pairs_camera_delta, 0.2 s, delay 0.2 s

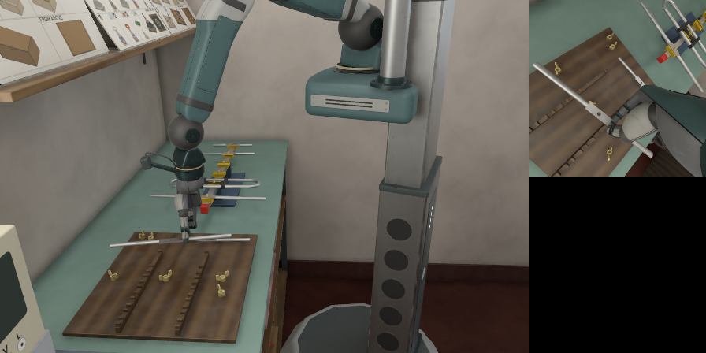R -177 134 993, 3 97 -25, -1 25 97, 0, tips 15 37 124, 16 57 125, 7 45 63. Base. Camera 623, -3 -92 -39

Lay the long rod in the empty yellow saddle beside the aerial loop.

position x=+15 y=-48 z=+114 rotation rx=+0.0 ry=-0.9 rz=-0.4 thumb thumb_x=+1 thumb_y=+9 thumb_z=-3 index index_x=+2 index_y=-9 index_z=-3 middle middle_x=+0 middle_y=+0 middle_z=+0 | base forward=+0 left=+0 turn_left=+0.0
